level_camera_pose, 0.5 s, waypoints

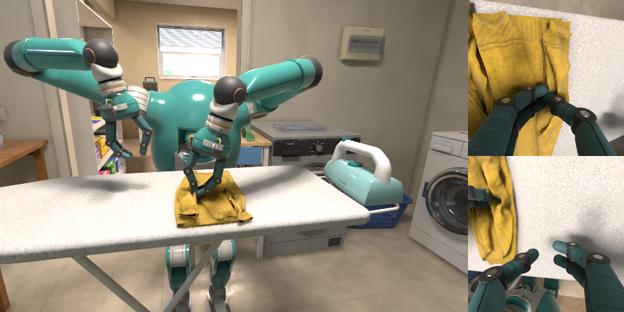R -250 180 647, 23 97 4, -96 23 -16, 20, tips 0 -19 145, 12 18 146, -12 18 146. L -81 247 578, -31 95 -5, -94 -32 -14, 0, tips 0 4 146, 12 -6 147, -12 -6 148. Camera 1165, 1 28 96, 100 -2 0
R437545412523597504404523484020t500500500i500500500m500500500 L480562394469595495406468486000t500500500i500500500m500500500

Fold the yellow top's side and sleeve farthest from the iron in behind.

Rt500499500m500501500 L483562396469595495406469486000t500471481i500522488m500524487
